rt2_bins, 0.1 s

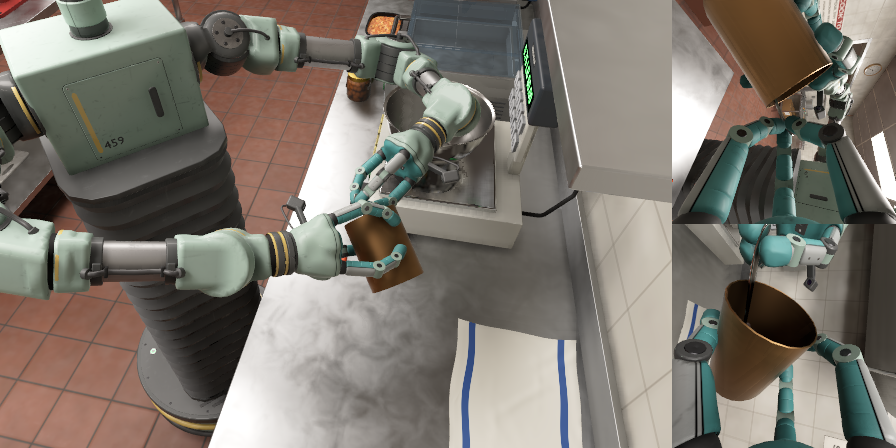R 570 228 374, 22 95 -22, 53 7 84, 73, tips 0 -81 147, 21 16 148, -21 15 147. L 472 252 357, 18 -95 -25, 44 -15 89, 0, tips 0 10 147, 5 -4 146, -7 -4 146. Camera 896 -75 912, -55 36 -76, 55 84 0

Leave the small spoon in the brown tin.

0 128 128 128 128 128 128 150 128 128 128 128 128 128 128 128 128 128 128 128 128 128 128 249 128 129 128 128 128 128 127 127 128
